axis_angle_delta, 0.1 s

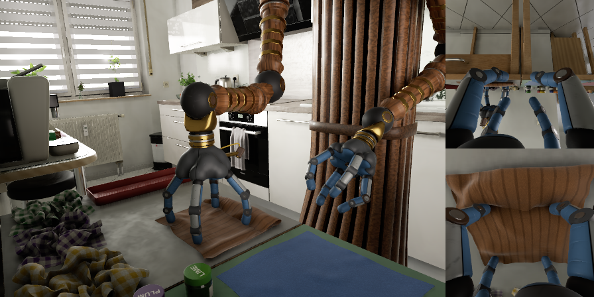R 639 49 778, 0 0 -100, 74 68 0, 165, tips 0 -92 178, 92 0 179, 0 92 179, -92 1 179. L 365 198 799, 82 0 -58, -41 71 -58, 70, tips 0 44 179, 45 0 179, 0 -45 179, -45 0 179. Base. Camera 1007 630 1100, -58 -79 -22, -80 60 -5

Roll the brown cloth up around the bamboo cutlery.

right position: 0.0 -0.7 -0.2; rotation: -0.01 0.01 -1.00 5.5; gripper: 16.5; thumb: 0.0 0.0 0.0; index: 0.0 0.0 0.0; middle: 0.0 0.0 0.0; ring: 0.0 -0.1 0.0
left position: 0.0 0.0 0.0; gripper: 6.9; thumb: 0.0 0.0 0.0; index: 0.0 0.0 0.0; middle: 0.0 0.0 0.0; ring: 0.0 0.0 0.0
base: 0.0 0.0 0.0
